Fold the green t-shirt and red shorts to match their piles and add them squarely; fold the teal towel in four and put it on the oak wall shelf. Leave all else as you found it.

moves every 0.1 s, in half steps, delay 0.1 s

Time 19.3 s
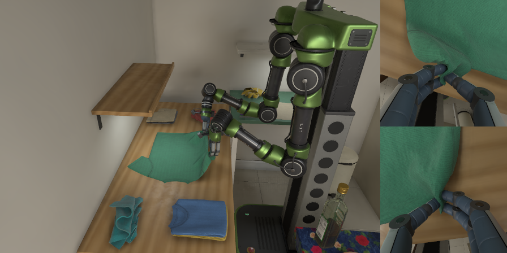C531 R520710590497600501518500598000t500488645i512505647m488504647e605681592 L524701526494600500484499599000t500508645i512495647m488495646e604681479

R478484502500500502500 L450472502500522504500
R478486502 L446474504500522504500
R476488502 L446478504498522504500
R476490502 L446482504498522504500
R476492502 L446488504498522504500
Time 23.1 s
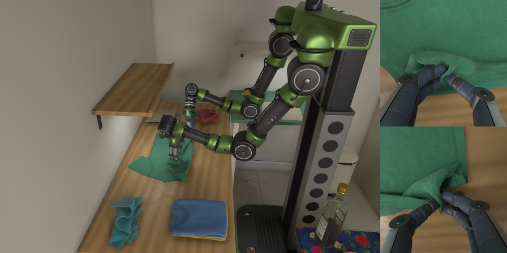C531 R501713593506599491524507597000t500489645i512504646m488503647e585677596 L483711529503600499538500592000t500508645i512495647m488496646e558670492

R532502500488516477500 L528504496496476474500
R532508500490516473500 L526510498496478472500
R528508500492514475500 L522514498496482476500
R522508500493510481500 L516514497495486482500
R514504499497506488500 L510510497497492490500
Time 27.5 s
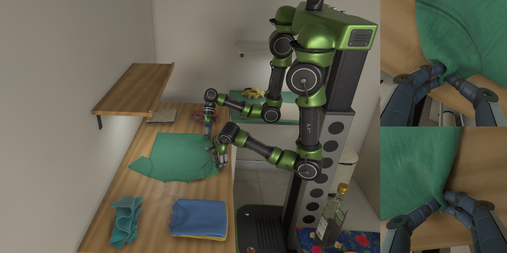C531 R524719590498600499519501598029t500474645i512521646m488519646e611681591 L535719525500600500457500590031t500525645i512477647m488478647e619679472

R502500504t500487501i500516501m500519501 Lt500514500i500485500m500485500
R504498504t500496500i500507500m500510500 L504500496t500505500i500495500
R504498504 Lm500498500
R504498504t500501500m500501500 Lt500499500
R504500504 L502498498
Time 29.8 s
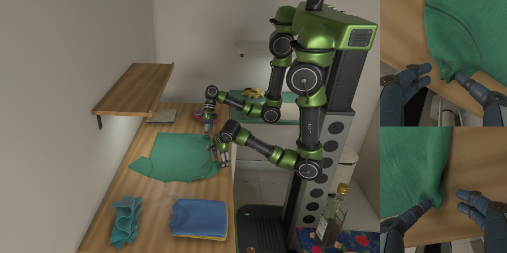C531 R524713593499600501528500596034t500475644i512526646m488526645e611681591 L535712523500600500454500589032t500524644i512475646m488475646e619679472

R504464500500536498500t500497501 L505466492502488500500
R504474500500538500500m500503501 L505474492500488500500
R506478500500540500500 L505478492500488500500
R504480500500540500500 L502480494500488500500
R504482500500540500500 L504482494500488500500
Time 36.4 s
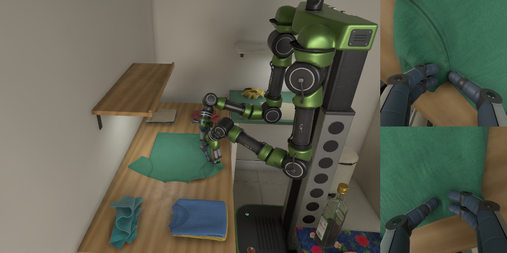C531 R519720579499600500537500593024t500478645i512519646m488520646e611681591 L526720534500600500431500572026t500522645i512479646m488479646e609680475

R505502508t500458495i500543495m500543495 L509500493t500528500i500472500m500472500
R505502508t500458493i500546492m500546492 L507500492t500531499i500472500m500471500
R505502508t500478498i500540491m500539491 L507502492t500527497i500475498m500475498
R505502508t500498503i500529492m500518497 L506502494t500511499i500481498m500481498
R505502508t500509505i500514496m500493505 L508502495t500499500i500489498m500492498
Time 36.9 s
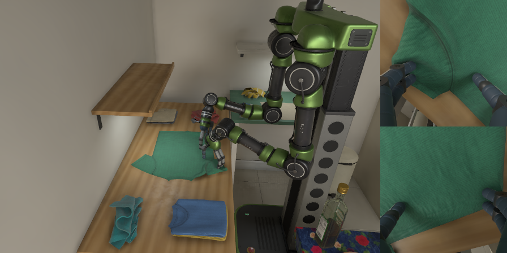C531 R520721581500600500537500593126t500427641i512578639m488579639e611681591 L527720533500600500431500573105t500563644i512442646m488441646e611680474

R505502508i500489507m500482508 L508500495i500501500m500499500
R503502508t500507502i500481509m500485506 L509502493t500487502i500513502m500512502
R505502508t500510502i500477509m500487504 L507502492t500479502i500521503m500520503
R503504508t500516503i500480506m500487503 L507504492t500476501i500522502m500523502
R505504508t500518502i500483504m500486503 L506504494t500485499i500515500m500516500
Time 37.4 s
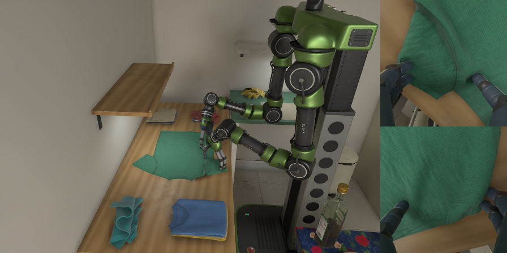C531 R521721582499600500537500593111t500437645i512566646m488565646e612681591 L528720532500600500431500573085t500549646i512448647m488447647e612680474

R503504508t500512501i500490502m500490502 L506506494i500510499m500511499
R505506508t500506500i500495500m500495500 L506504494t500494499i500509499m500511499
R503506508 L506504494t500495499i500507499
R505504508t500501500 L507502492t500497500
R505502508 L507502492t500498500i500504500m500505500
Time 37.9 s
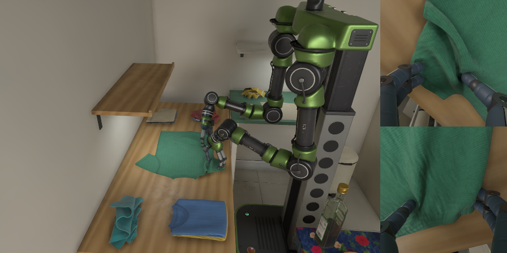C531 R521721584499600500537500593093t500446646i512556647m488556647e612681590 L529720530500600499431501573057t500537645i512463646m488462646e613680473

R505502510 L507502492
R505504510t500502500 L506502494m500502500
R505504510t500502500 L508502495
R505504510t500502500i500502500 L509504493
R505502510 L509504493
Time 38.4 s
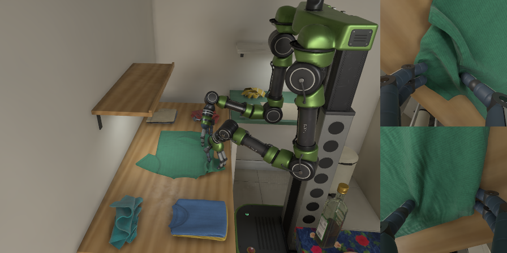C531 R522721585499600500537500593093t500444645i512554647m488555647e613681590 L530720529500600500431500573053t500537645i512467646m488467646e615679472

R505502510 L509504493
R505504508 L509504493
R505504508 L509504493
R507504509t500491500i500508499m500507500 L509502491
R507502509t500490500i500510499 L509502491
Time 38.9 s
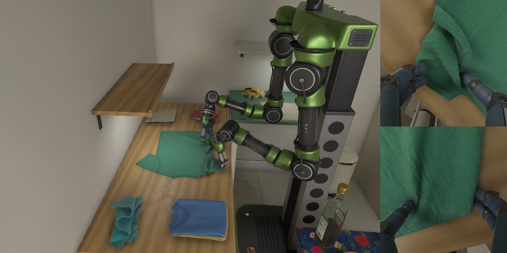C531 R522721587499600500537500593094t500444645i512555647m488555647e613681590 L531720528500600500431500573052t500537645i512468646m488467646e616679471

R507502509t500491500i500510499 L509504491
R505502508t500495500i500503500m500504500 L509504493
R505504508t500498500i500499500m500501500 L509502493
R505504508t500501500m500501499 L509502493
R505502508 L507504492
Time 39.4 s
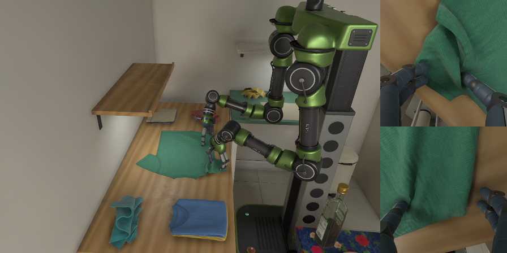C531 R523721589499600500537500593114t500431645i512563647m488562647e614681590 L532720527500600500431500573052t500537645i512468646m488467646e618679471

R505504508t500504501
Rt500506501
Rt500507501
Rt500507501
Rt500507501m500499500
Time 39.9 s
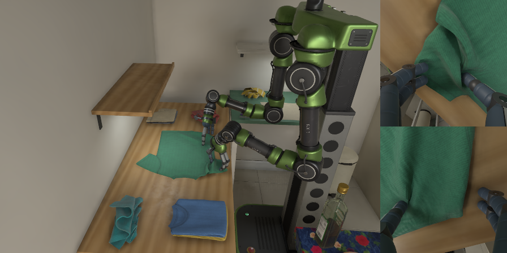C531 R524721590499600500537501593110t500435645i512562647m488562646e614681590 L533720527500600500431500573053t500537645i512468646m488467646e618679470

Rt500506502
Rt500506502
Rt500506502
hold
R502494500t500502501i500491500m500490501 L502494498t500495499i500501500m500501500
R502476500502502498500t500501500i500488500m500487500 L502478498t500490499i500505500m500505500
R502458500502506498500i500488500m500487500 L502462498t500486497i500509498m500508499
R504444500502510498500i500488500m500488500 L502446498t500488498m500508499
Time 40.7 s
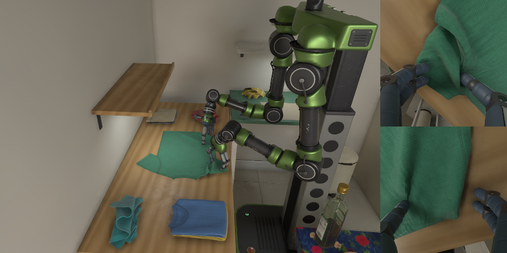C531 R524718590500600500538500592097t500437645i512552647m488551646e613681590 L533718526500600500431500573041t500529644i512471646m488471646e618679471

R504442498500516498500t500499500i500488500m500487500 L502444498t500505501i500495501m500496501
R506448498500526498500t500502500i500499500m500499500 L502450498
R506460498500526500500t500511501i500496500m500496500 L502462498
R504478500500520500500t500505500i500495500m500496500 Li500497500
Rt500511500i500495500m500495500 L502490500
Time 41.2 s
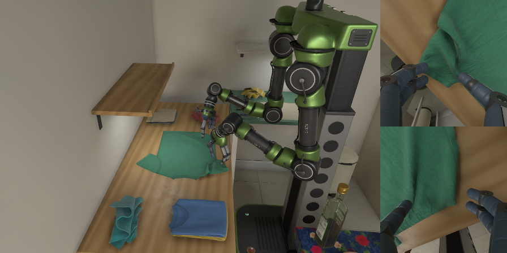C531 R524709590500600500551500586081t500443646i512543647m488541646e613681590 L533709526500600500431500573049t500533645i512467647m488468647e616679472

Rt500511499i500495500 Lt500501500
Rt500511500
Rt500512500
Rt500507500i500493499m500493499
Rt500516498i500486498m500486498
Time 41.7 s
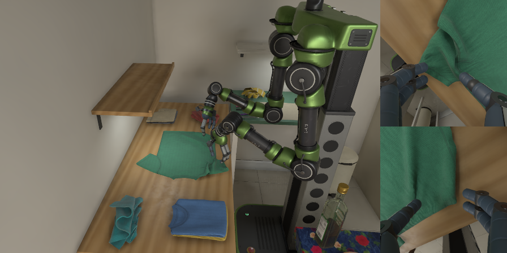C531 R524708590501600500553500585062t500458646i512537646m488537646e613681590 L533709526500600500431500573050t500534645i512467646m488467647e616679472

R502498498500502500500t500504500i500495500m500495500 L502498498t500494500i500506500m500507500
R504498494500510500500t500510500i500491501m500491501 L504498494t500497500i500501500m500501500
R509498489500518500500t500511501i500497501m500497501 L507498490t500491498i500506499m500507499
R511500483500526500500i500496500 L509500487t500496500i500505500m500505500
R514500479500532502500t500505500i500495500m500495500 L509502485500502500500t500496500
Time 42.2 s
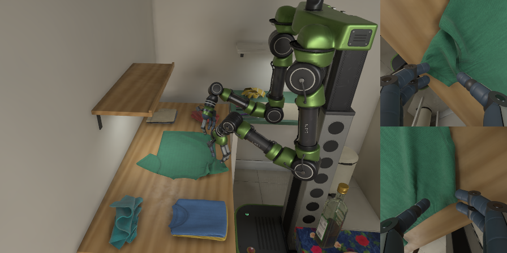C531 R525708588501600500561499579034t500475646i512526646m488526646e616681590 L534708525500600500431500572036t500527645i512473646m488474646e617679471

R514502479500536502500t500502499i500497500m500498500 L509502483t500497501i500504500m500504500
R514502479500538502500t500510497i500491498m500491498 L509504483i500504500m500503500
R514502479500538500500t500502500i500499500m500499500 L511504483t500494499i500505499m500506499
R514504479500538500500t500508498i500494499m500494499 L511506483500502500500t500499500i500501500m500501500
R516506479500538500500t500496501i500502501m500501501 L511506483t500495499i500503500m500503500
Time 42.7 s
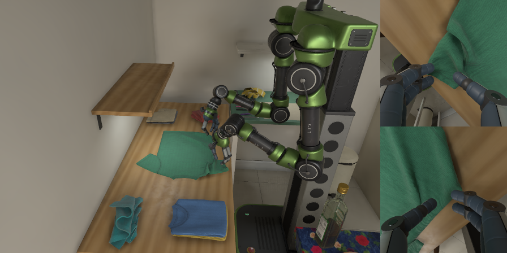C531 R528709584501600500580500560021t500481644i512519646m488520646e623680590 L535709521500600500432500573027t500522645i512478646m488479646e620678470

R515506481500538502500 L511508483t500501501i500500501m500499501
R515506481500538502500 L511510483
R515516481500538502500t500498501 L511518483m500499500
R515532483500538500500 L511532483
R515546485500536500500 L511544483
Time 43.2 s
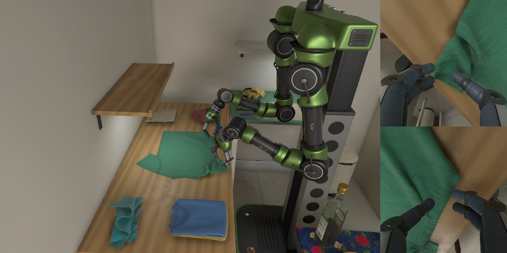C531 R530712580500600500592500539027t500477645i512522646m488521646e629679592 L537712518500600500432500574028t500523646i512478647m488478647e625677469

R511548487500530500500 L509544487
R509540491500520500500 L507536490502502502500
R504524494
L502510498
L500502500500500500500
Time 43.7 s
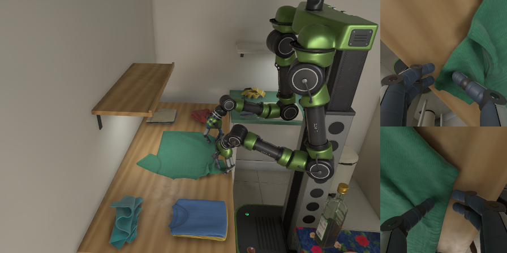C531 R532719579500600500597500525027t500477645i512522646m488521646e633678593 L538719516500600500433500574028t500523646i512478647m488478646e628676469

hold
R502500500
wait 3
L500498502
hold
hold
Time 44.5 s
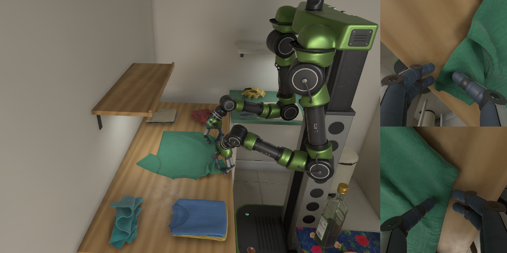C531 R532719579500600500597500525027t500477645i512522646m488521646e633678593 L538719516500600500433500574028t500523646i512478647m488478646e628676469

L500500500
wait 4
R500502500 L502502500
R500504500 L502504500
R502506500 L502506500
R502506500
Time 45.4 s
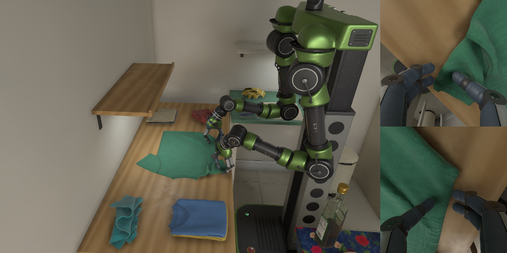C531 R532720579500600500597500525027t500477645i512522646m488521646e633678593 L538720516500600500433500574028t500523646i512478647m488478646e628676469

R502506500 L502504500
R502506500 L502504500
R502506500
R502506500500502500500
L500504500
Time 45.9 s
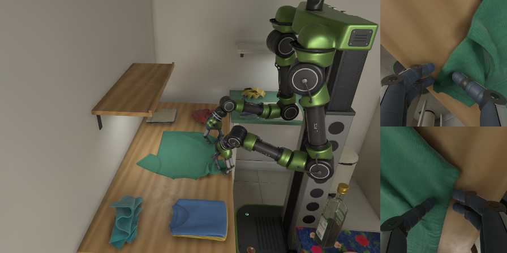C531 R532721579500600500597500525027t500477645i512522646m488521646e633678593 L538720516500600500433500574028t500523646i512478647m488478646e628676469

hold
Lt500501500
hold
Rt500499501
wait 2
Rt500504500i500495500m500495500 Lt500496500i500505500m500505500
Rt500505500
R502504500 Li500505500
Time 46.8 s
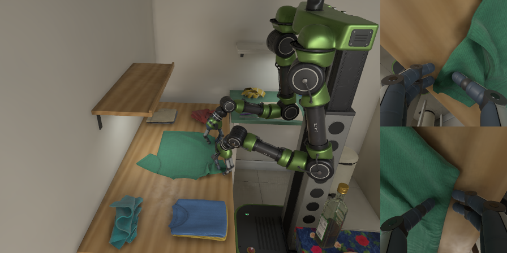C531 R532721579499600500597501524024t500479645i512520647m488520647e633678593 L538720516500600500433499574025t500521645i512480647m488480647e628676469

Rt500505500i500495500m500495500 L502502498t500496501i500505500m500505500
Rt500504500i500495500m500495500 Lt500496501i500505500m500505500
Rt500504500i500495500m500495500 Lt500496500i500505500m500505500
Rt500504500i500495500m500495500 L502504498t500495500i500506500m500505500
Rt500504500i500495500m500495500 Lt500495500i500506500m500505500
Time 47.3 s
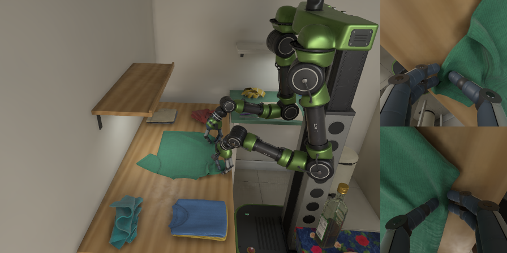C531 R532721579499600500597501524011t500485645i512513647m488513647e633678593 L538720516500600500433499574012t500516645i512487647m488487647e628676469

R502506500t500504500i500495500m500495500 Lt500495500i500506500m500505500
Rt500504501i500495500m500495500 Lt500495500i500506500m500505500
R502504500t500504501i500495500m500495500 Lt500495500i500506500m500505500
Rt500504501i500495500m500495500 Lt500495500i500506500m500505500
Rt500499500i500494500m500494500 Lt500495500i500506499m500506499
